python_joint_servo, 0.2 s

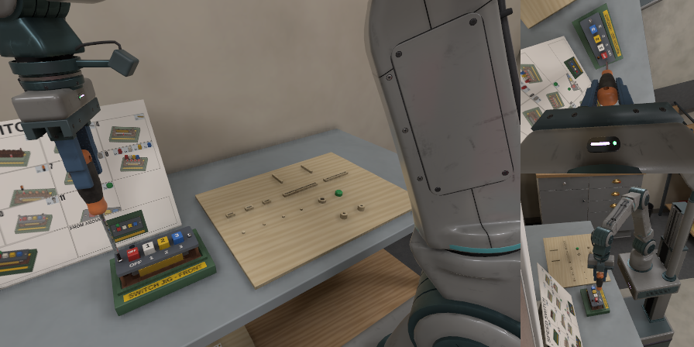R joints -25 17 22 83 -5 79 154, 438 334 1086, -1 2 -100, -95 30 1, 31. Torso joints 430. Camera 14 280 1270, 77 -41 -49, -49 -87 -4
arm.servo_j([-0.434, 0.305, 0.380, 1.457, -0.096, 1.384, 2.688])
arm.gripper.move(0.031)
torso.move(0.430)

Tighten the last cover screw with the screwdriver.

arm.servo_j([-0.412, 0.312, 0.409, 1.433, -0.103, 1.410, 2.493])
arm.gripper.move(0.022)
